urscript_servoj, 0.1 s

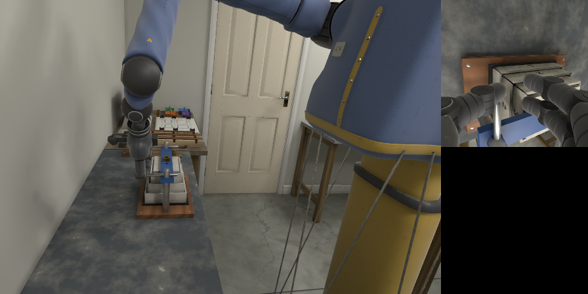R joints 105 4 -137 98 -73 10 -92, 713 -139 167, -2 -50 -87, -2 -87 50, 19, tips 0 -22 176, 15 20 178, -15 20 178. Torso joints 897. Camera 671 725 551, -22 -92 -33, -97 20 9
servoj([1.8320, 0.0733, -2.3919, 1.7117, -1.2786, 0.1680, -1.6122])
rq_move(222)
set_thumb([0.000, -0.022, 0.176])
set_index([0.015, 0.020, 0.178])
set_middle([-0.015, 0.020, 0.178])
set_torso([0.897])

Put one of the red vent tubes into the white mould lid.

servoj([1.8325, 0.0741, -2.3888, 1.7214, -1.2813, 0.1687, -1.6036])
set_thumb([0.000, -0.021, 0.176])
